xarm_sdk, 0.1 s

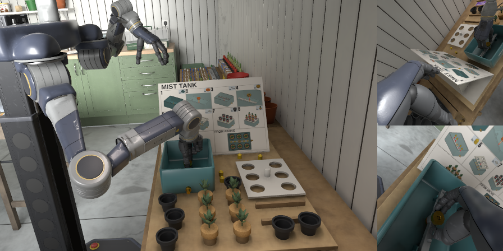R 435 -90 67, 1 -1 -100, 2 100 -1, 34, tips 14 22 124, 24 71 125, 6 71 125, -10 40 65, -21 39 58. L 300 226 361, 0 0 -100, -92 40 0, 96, tips 15 12 123, 21 -106 124, 4 -106 125, -13 -107 122, -28 -104 102. Base. Camera 477 -1002 560, -3 93 -37, 100 1 -6
right.set_servo_cartesian([434.5, -89.6, 66.7, -179.7, 0.3, 178.7])
right.set_gripper_position(300)
right.move_thumb(14.5, 22.3, 124.3)
right.move_index(23.8, 71.2, 125.2)
right.move_middle(6.0, 71.0, 125.2)
right.move_ring(-9.6, 40.2, 65.0)
right.move_little(-21.5, 38.9, 58.0)
left.set_servo_cartesian([300.1, 226.0, 361.5, 180.0, -0.1, -113.3])
left.set_gripper_position(850)
left.move_thumb(15.0, 12.0, 123.1)
left.move_index(21.1, -105.7, 124.2)
left.move_middle(4.0, -106.2, 125.3)
left.move_ring(-12.5, -106.9, 121.5)
left.move_little(-28.1, -104.4, 102.2)
base.move(0.0, 0.0, 0.0)

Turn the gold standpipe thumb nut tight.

right.set_servo_cartesian([434.3, -88.5, 66.8, -179.7, 0.2, 204.4])
right.set_gripper_position(218)
right.move_thumb(15.5, 27.3, 124.3)
right.move_index(23.8, 66.2, 125.2)
right.move_middle(6.0, 66.0, 125.2)
right.move_ring(-9.6, 40.2, 66.1)
right.move_little(-21.3, 39.3, 59.2)
left.set_servo_cartesian([300.3, 226.2, 361.4, 179.9, -0.2, -113.3])
